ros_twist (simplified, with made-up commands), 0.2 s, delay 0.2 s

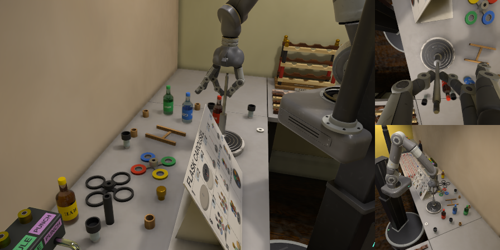R 431 182 249, -1 -1 -100, 69 72 -1, 6, tips 0 -16 175, 30 101 174, 0 13 178, -30 95 176. Base. Camera -480 758 660, 80 -37 -47, -40 -91 3

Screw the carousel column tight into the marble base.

twist: {linear: {x: 0.000, y: -0.002, z: 0.000}, angular: {x: 0.00, y: 0.01, z: -1.99}}
gripper: {position: 0.000}
thumb: {thumb_x: 0.000, thumb_y: 0.000, thumb_z: 0.000}
index: {index_x: 0.000, index_y: 0.000, index_z: 0.000}
middle: {middle_x: 0.000, middle_y: 0.000, middle_z: 0.000}
ring: {ring_x: 0.000, ring_y: 0.000, ring_z: 0.000}
cmd_vel: {linear: {x: 0.000, y: 0.000}, angular: {z: 0.00}}
